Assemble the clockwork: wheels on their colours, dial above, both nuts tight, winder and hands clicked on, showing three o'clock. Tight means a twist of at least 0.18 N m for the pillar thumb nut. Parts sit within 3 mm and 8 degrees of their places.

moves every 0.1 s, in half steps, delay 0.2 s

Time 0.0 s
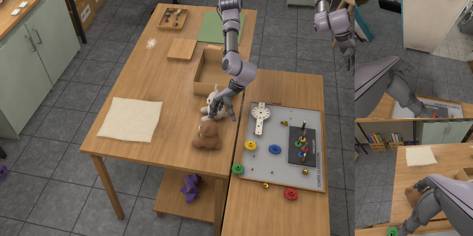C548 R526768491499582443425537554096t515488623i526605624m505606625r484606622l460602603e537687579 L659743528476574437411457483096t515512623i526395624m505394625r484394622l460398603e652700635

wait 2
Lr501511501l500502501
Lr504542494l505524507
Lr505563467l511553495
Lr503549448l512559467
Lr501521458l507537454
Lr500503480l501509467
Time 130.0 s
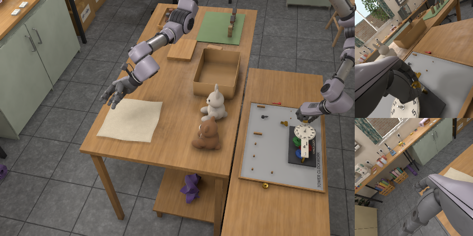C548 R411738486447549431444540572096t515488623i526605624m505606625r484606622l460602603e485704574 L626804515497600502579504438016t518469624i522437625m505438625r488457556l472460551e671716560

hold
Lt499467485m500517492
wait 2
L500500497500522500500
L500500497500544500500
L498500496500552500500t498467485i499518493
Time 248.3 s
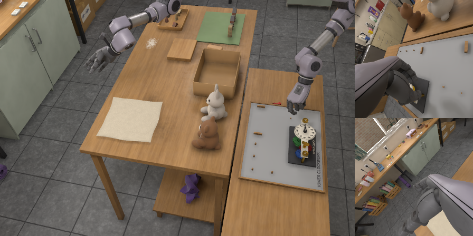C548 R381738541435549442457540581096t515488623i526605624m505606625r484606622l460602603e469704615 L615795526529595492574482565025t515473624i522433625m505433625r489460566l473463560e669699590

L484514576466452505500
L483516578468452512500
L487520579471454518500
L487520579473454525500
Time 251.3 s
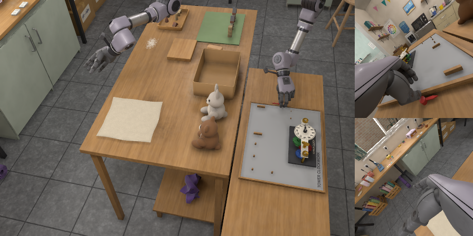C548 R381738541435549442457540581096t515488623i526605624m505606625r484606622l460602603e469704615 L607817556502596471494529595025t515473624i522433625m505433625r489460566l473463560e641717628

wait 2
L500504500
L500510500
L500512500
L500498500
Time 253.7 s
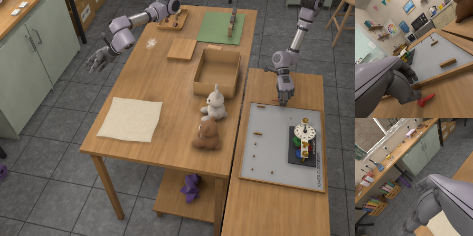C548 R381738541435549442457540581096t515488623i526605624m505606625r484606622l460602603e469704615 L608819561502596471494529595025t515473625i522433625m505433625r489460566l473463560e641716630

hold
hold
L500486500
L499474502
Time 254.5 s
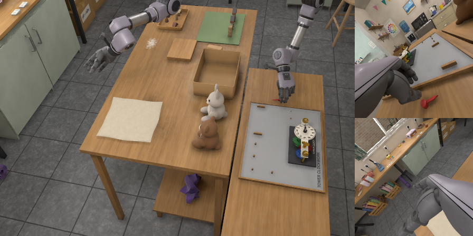C548 R381738541435549442457540581096t515488623i526605624m505606625r484606622l460602603e469704615 L608815564502597476491524597025t515473625i522433625m505433625r489460566l473463560e641712635

L500514521527484502500
L500518516520488501500
L499520507510494501500
L500522503
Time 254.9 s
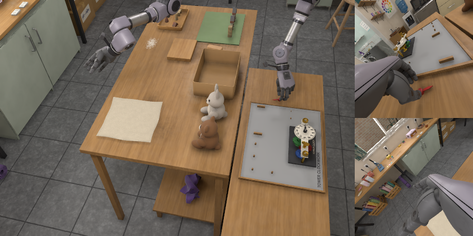C548 R381738541435549442457540581096t515488623i526605624m505606625r484606622l460602603e469704615 L608817569500600495479505598025t515473625i522433625m505433625r489460566l473463560e638712639

L500518500
L500512500
hold
hold
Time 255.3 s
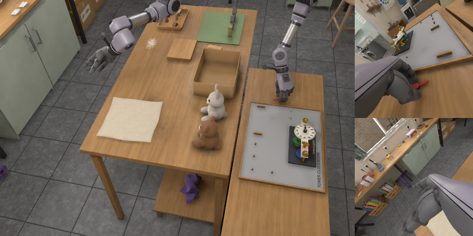C548 R381738541435549442457540581096t515488623i526605624m505606625r484606622l460602603e469704615 L608822570500600499477501597025t515473625i522433625m505433625r489460566l473463560e636714637

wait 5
Lt500495500i500503500m500504500
L500502500t500494500i500504500m500505500
Lt500494500i500504500m500505500
Lt500494500i500504500m500505500
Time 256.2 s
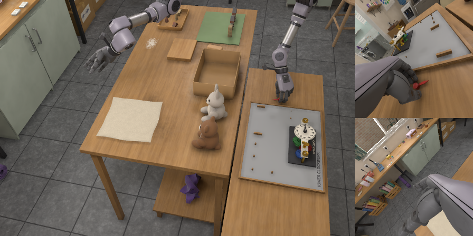C548 R381738541435549442457540581096t515488623i526605624m505606625r484606622l460602603e469704615 L608822570500600499477501597023t515472625i522434625m505434625r489460566l473463560e636714637

Lt500494500i500504500m500505500
Li500504500m500505500
Lt500497499i500501500m500501499
Lt501492497i500502499m500503498r500499499l500500499
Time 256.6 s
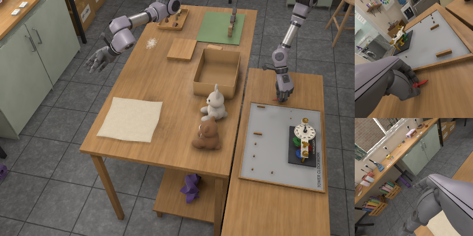C548 R381738541435549442457540581096t515488623i526605624m505606625r484606622l460602603e469704615 L608822570500600499477501597011t515466625i522439625m505440626r489460566l473463560e636714637

Lt501487495i500504498m500505497r500500497l500500498
Lt501486495i500506498m500507497l500500497
Lr500500497
Lr500500497l500500498
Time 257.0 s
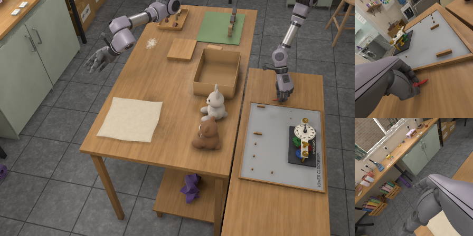C548 R381738541435549442457540581096t515488623i526605624m505606625r484606622l460602603e469704615 L608822570500600499477501597008t515463624i522439625m505441625r489460564l473463558e636714637

Lr500500497l500500498
Li499507498r500500497l500500498
hold
Lr500499497l500499498
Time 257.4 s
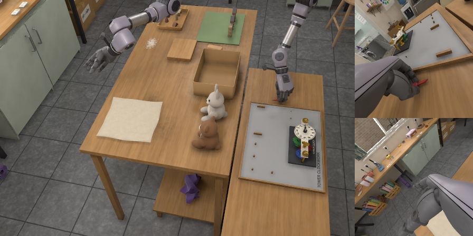C548 R381738541435549442457540581096t515488623i526605624m505606625r484606622l460602603e469704615 L608822570500600499477501597008t515463624i522439625m505441625r489460560l473463555e636715637

hold
L500494500
L500480500r500499499l500499498
L501464496
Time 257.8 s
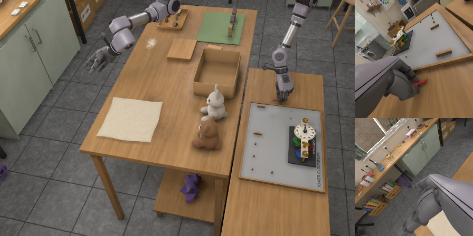C548 R381738541435549442457540581096t515488623i526605624m505606625r484606622l460602603e469704615 L608822570500600499477501597008t515463624i522440625m505441625r488459557l473462553e636714637

L504450490
L507440474500504500500r500498499l500499499
L509434453500506500500
L512436431500508500500
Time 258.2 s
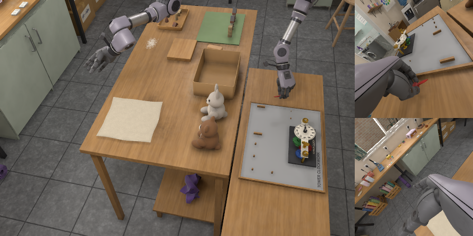C548 R381738541435549442457540581096t515488623i526605624m505606625r484606622l460602603e469704615 L609812568500600499478501598008t515463624i522440625m505441625r488458556l472461551e639710640

L515444418500508500500
L516454411500508500500
L516462408498508499500
L517468404498510499500
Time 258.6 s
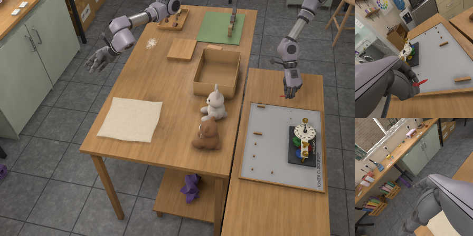C548 R381738541435549442457540581096t515488623i526605624m505606625r484606622l460602603e469704615 L612801554499600500483500599008t515463624i522440625m505441625r488457556l472460551e647708635

L517474404500510500500
L518478402500510500500
L518482402498510499500
L518488402498508499500t501489497
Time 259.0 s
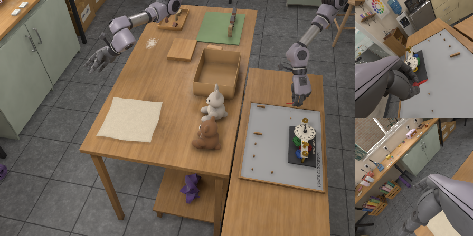C548 R381738541435549442457540581096t515488623i526605624m505606625r484606622l460602603e469704615 L616794530499600500491500600008t515463624i522440625m505441625r488457556l472460551e663705607

L517492404500508500500
L518498409500508500500
L516506421498506499500
L511514441
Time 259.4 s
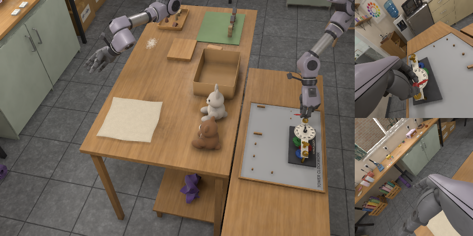C548 R381738540435549442457540581096t515488623i526605624m505606625r484606622l460602603e469704615 L620792510499600500498500600008t515464625i522440625m505441625r488457556l472460551e668701586

L507520461500502500500
L504522480500502500500
L501520493
L500514500
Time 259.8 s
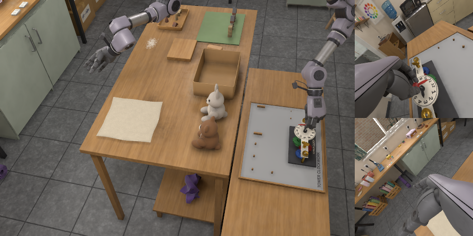C548 R381738541435549442457540581096t515488623i526605624m505606625r484606622l460602603e469704615 L622795500499600500500500600008t515464625i522440625m505441625r488457556l472460551e665704581

hold
hold
hold
L499500502
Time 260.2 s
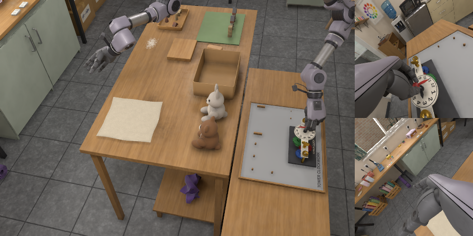C548 R381738541435549442457540581096t515488623i526605624m505606625r484606622l460602603e469704615 L622797500499600500500500600008t515464625i522440625m505441625r488457556l472460551e663707582

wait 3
L500502500500502500500
L500504500500506503500
L500506500500506503500
L500510500
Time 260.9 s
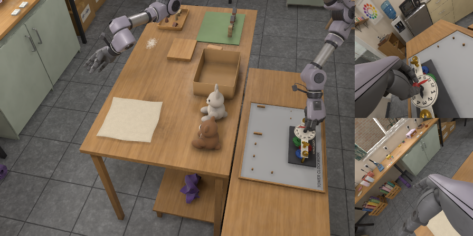C548 R381738541435549442457540581096t515488623i526605624m505606625r484606622l460602603e469704615 L622798500499600500501500600008t515464625i522440625m505441625r488457556l472460551e663707582

L499512502
L499512502
L500498500
hold
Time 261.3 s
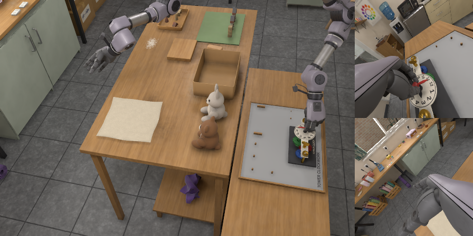C548 R381738540435549442457540581096t515488623i526605624m505606625r484606622l460602603e469704615 L622800500498600500503500600007t515463624i522441625m505442625r488457556l472460551e662708583

hold
hold
hold
hold
L500498500
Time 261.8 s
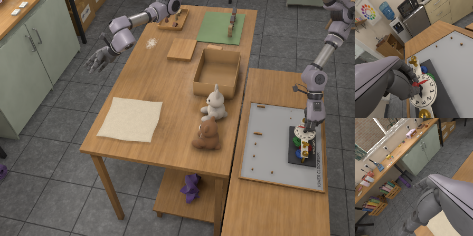C548 R381738541435549442457540581096t515488623i526605624m505606625r484606622l460602603e469704615 L622799500498600500503500600007t514464625i522441625m505442625r488457556l472460551e662708583

L500496500
hold
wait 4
L499500502501500498500
L497500503500500497500
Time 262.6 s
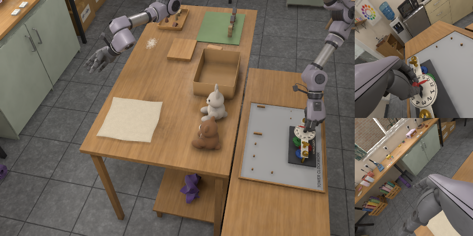C548 R381738541435549442457540581096t515488623i526605624m505606625r484606622l460602603e469704615 L622799500498600500503500600007t514464625i522441625m505442625r488457556l472460551e663707582

L496502502500500497500
L499506502
L500510500
L500512500
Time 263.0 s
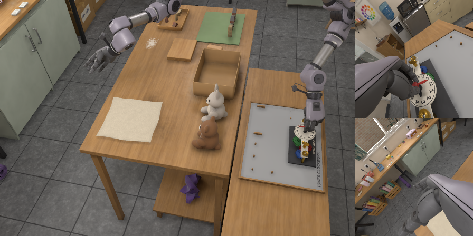C548 R381738541435549442457540581096t515488623i526605624m505606625r484606622l460602603e469704615 L622799501500600500503500600007t514464625i522441625m505442625r488457556l472460551e662708583

L500498500
hold
hold
hold
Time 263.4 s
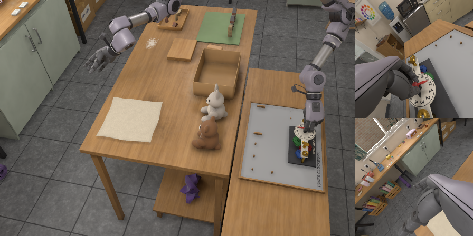C548 R381738541435549442457540581096t515488623i526605624m505606625r484606622l460602603e469704615 L622799500500600500503500600007t514464625i522441625m505442625r488457556l472460551e662708583

hold
Lt502488496m500504499
hold
L501502498
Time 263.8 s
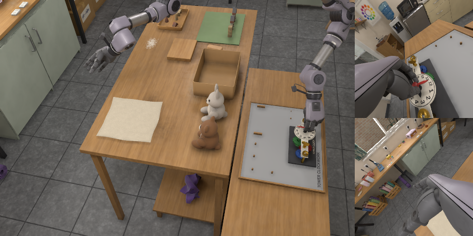C548 R381738541435549442457540581096t515488623i526605624m505606625r484606622l460602603e469704615 L622799501500600500503500600007t514464625i522441625m505442625r488457556l472460551e662708583

L503502497t502490497
Lt502493498i500505498m500504498
L502500501
L502500504
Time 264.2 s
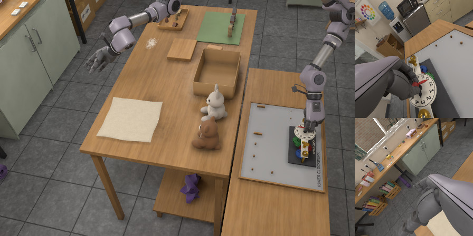C548 R381738541435549442457540581096t515488623i526605624m505606625r484606622l460602603e469704615 L622800500500600500503500600007t515464625i522441625m505442625r488457556l472460551e661709583

L499500504m500503499
L497502503
L496502502
L496502502t500491497
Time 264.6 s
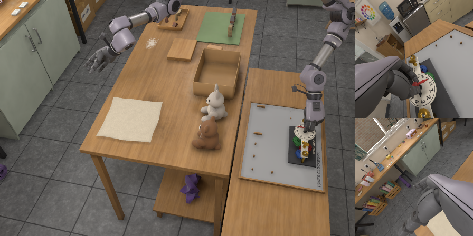C548 R381738541435549442457540581096t515488623i526605624m505606625r484606622l460602603e469704615 L622800501500600500503500600008t516464625i522440625m505442625r488457556l472460551e662708583

L496502499t500489496i500506498m500504498
L498502499t501488496m500505498
L500502497
L503502497i500506498
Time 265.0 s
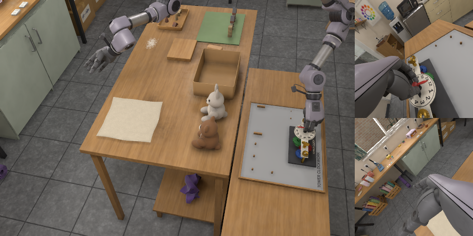C548 R381738541435549442457540581096t515488623i526605624m505606625r484606622l460602603e469704615 L621800500500600500503500600007t514463624i522441625m505441625r488457556l472460551e661709583

L503500500
L502500501
L499502502t501491497m500504498
Lt501493498i500505499
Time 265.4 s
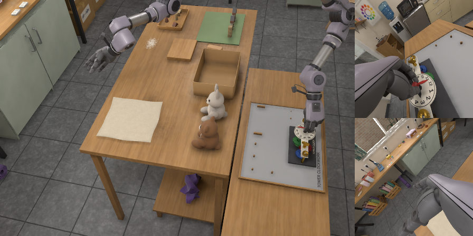C548 R381738541435549442457540581096t515488623i526605624m505606625r484606622l460602603e469704615 L622800500500600500503500600007t515463624i522441625m505442625r488457556l472460551e661709583

hold
Lm500503499
hold
hold
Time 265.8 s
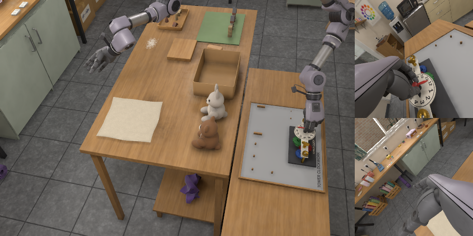C548 R381738541435549442457540581096t515488623i526605624m505606625r484606622l460602603e469704615 L622800500500600500503500600007t515464624i522441625m505442625r488457556l472460551e661709583

hold
L500502500501500498500
hold
L500506500
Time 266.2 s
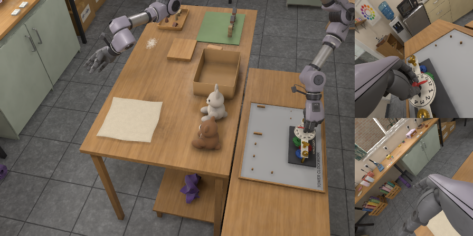C548 R381738541435549442457540581096t515488623i526605624m505606625r484606622l460602603e469704615 L622800500500600500503499600008t515464624i522441625m505441625r488457556l472460551e661709583

L500506500
L500504500
hold
hold
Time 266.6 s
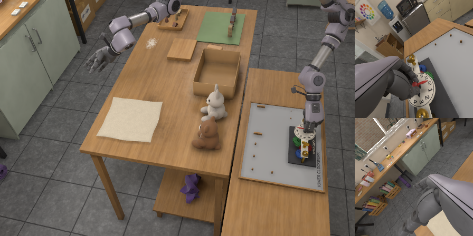C548 R381738541435549442457540581096t515488623i526605624m505606625r484606622l460602603e469704615 L622801500501600501503499600008t515464624i522441625m505441625r488457556l472460551e660710584

hold
L500500500500490500500
L500500500500480500500
L500500500500484500500
